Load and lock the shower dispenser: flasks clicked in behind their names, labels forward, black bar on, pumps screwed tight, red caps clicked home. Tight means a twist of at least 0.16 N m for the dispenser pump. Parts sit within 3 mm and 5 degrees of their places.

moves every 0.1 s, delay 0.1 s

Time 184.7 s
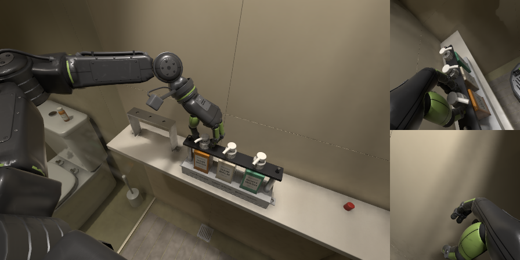C544 R580462302507596526523473593052t515513624i524581626m506580625r490540566l479539559e586490236 L507593333501600501407501537022t518472625i524433626m506436625r490457556l478458551e415542322 E525544

L500501498500518500500
L500501498500513500500t494477492
L500501498500509500500
L500501498500507500500
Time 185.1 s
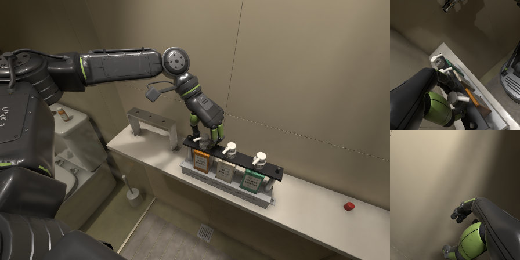C544 R580462302507596526523473593052t515513624i524581626m506580625r490540566l479539559e586490235 L507593333502600500419501558022t519472625i523433626m506436625r490457556l478458551e419543324 E525544

L500501498500507501500
L500501498500507501500t492477492i499515495m500505498
L500501499500499500500
hold
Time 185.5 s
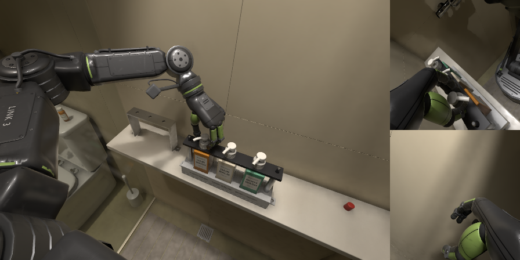C544 R580462302507596526523473593052t515513624i524581626m506580625r490540566l479539559e586490235 L508593333501600500424501565022t519472625i523433626m506436625r490457556l478458551e421544325 E525544

hold
hold
Lt492477492i498514496
Lt496481494i498512497
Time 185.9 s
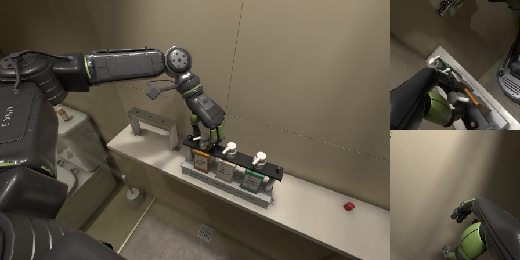C544 R580461302507596526523473593052t515513624i524581626m506580625r490540566l479539559e586490236 L508593333501600500422501562022t518471624i524433626m506436625r490457556l478458551e421544325 E525544

Lt497492498i499505499m500502500
Lt500501500i500499500m500499500
Lt500503500i500498500m500497500
Lt499505500i500496500m500495500
Lt498509500i500492500m500490500r500501502l501502502
L500500498t497507500i500494500m501492500r500502506l501503503
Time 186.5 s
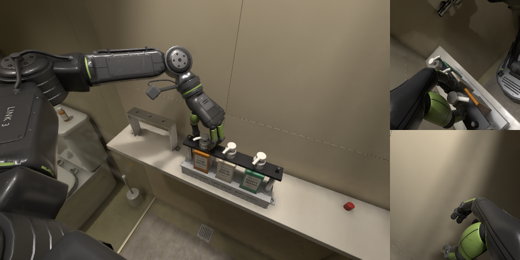C544 R580462302507596526523473593052t515513624i524581626m506580625r490540566l479539559e586490236 L508593333501600500422501563030t518476625i524429626m505432625r490457556l478458551e421544325 E525544

Li500498499m501496500r500501505l500502505
Lt498501500r500501503l500501504
Lr500500502
Lr500500502l501500502
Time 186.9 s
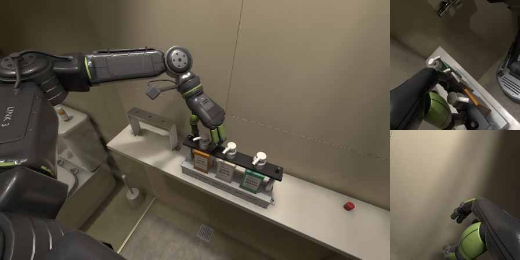C544 R580462302507596526523473593052t515513624i524581626m506580625r490540566l479539559e586490236 L508593333501600500422501563041t515481625i524426625m506426625r490459562l478461557e421544325 E525544

Lr500500502
Lr500500502l500500502
Lr500500502l500500502
L501500499
Lr500501501
Lr500501501
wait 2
L500495501501500499500
L499487504
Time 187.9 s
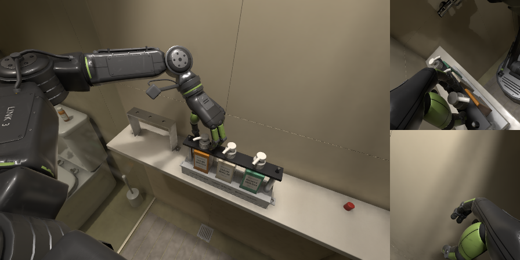C544 R580462302507596526523473593052t515513624i524581626m506580625r490540566l479539559e586490236 L508593333501600500422501563041t515481625i524426625m506426625r490460566l479461559e421544325 E525544

L498475510502498499500
L497469516504496498500
L496476525506495496500e497488496
L495491530507494496500t500495500i500504500m500504500e496495497
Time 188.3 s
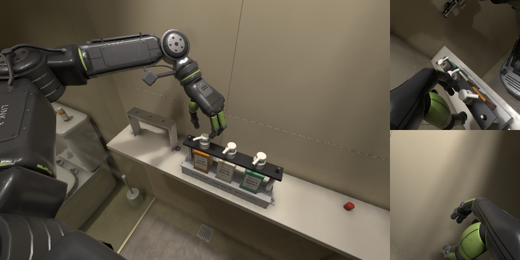C544 R580462302507596526523473593052t515513624i524581626m506580625r490540566l479539559e586490236 L507583338504600503421501561041t515481625i524426625m506426625r490460566l479461559e420541324 E525544

L497514524505495497500e497506500
L499534513503497498500t500498500i500499500m500501500e496515501
L499544507502499499500t500493499i500502500m500503499r500500499l500500499e498516502
L499545505502499499500t500499500i500499500m500501500r499500500l501500500e499516502
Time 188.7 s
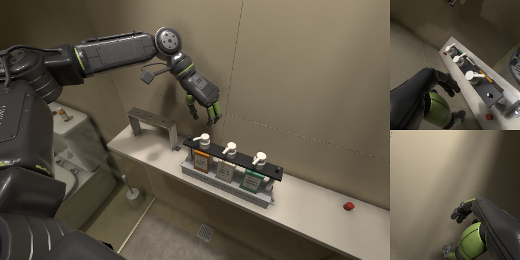C544 R580462302507596526523473593052t515513624i524581626m506580625r490540566l479539559e586490236 L506587349508599511417501555033t515477625i524429625m506429625r490460566l479461559e419543324 E525544

L499543505502498499500t500494499i499504500m500503500r500500499e500515502
L499543505502499499500t500502500i500501500m500500501r500500501l500500501e501515502
L499542505502499499500
L500539505502499499500m500499500
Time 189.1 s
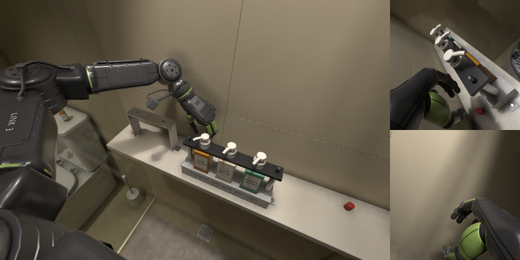C544 R580461302507596526523473593052t515513624i524581626m506580625r490540566l479539559e586490236 L506606352509599513416501554027t515473624i523430625m506431625r490460565l479461559e418549325 E525544

L500529503502499499500
L500518502
L500509500
L501504499
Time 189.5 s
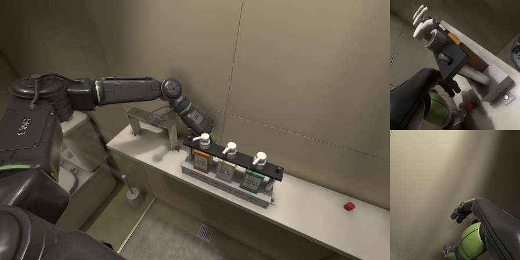C544 R580461302507596526523473593052t515513624i524581626m506580625r490540566l479539559e586490235 L505618354510598515415500553031t515476624i524430625m506430625r490460566l478461560e419555325 E525544

hold
L500501499
hold
hold
L500506499500499500500
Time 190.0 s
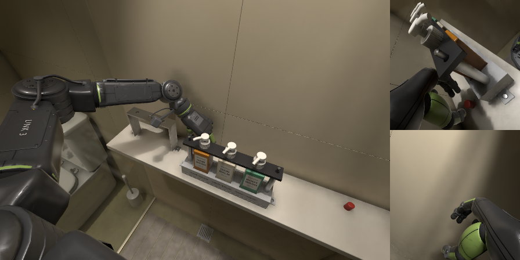C544 R580461302507596526523473593052t515513624i524581626m506580625r490540566l479539559e586490236 L505620354510598516415500553031t515476624i524430625m506430625r490460566l478461560e419556325 E525544

L500512500
L500516500
L501518500t500495500i500504500m500505500
L501515500e505501502
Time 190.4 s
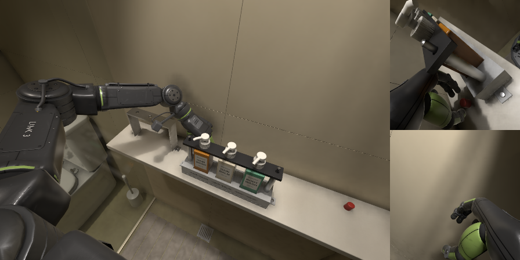C544 R580461302507596526523473593052t515513624i524581626m506580625r490540566l479539559e586490236 L505625354510598515415500552031t515476624i524430625m506430625r490460566l478461560e420558325 E525544

L500510499i500504500m500505500e504500502
L500504499t500496500i500504500m500505500
L500503498t500496500i500504500m500505500
Li500504500m500505500
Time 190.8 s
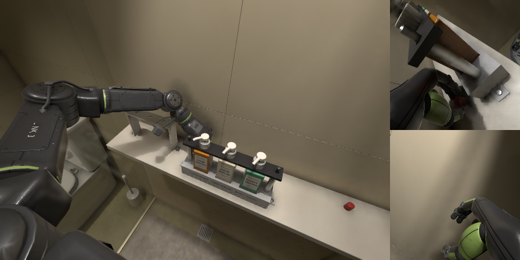C544 R580461302507596526523473593052t515513624i524581626m506580625r490540566l479539559e586490236 L505628355510598515415500552019t515470624i524436625m506437625r490460566l478461560e421559326 E525544

Lt500496500i500504500m500505500
Lt500496500i500504500m500505500
Lt500499500i499500500m500501500
L500499499t500495498i499502499m500502498r500500499l500500499
